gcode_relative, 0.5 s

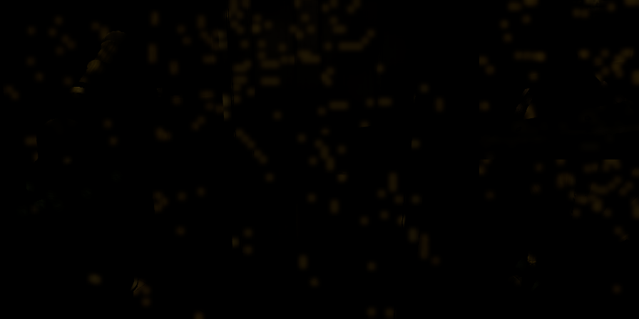R 738 345 1209, 98 20 -3, 20 -98 0, 110. Camera -251 -737 1143, 82 54 -21, 54 -84 -5

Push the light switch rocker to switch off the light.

G91 G1 X-17.9 Y-4.8 Z-0.2 A0.0 B0.0 C-0.1 S110.0
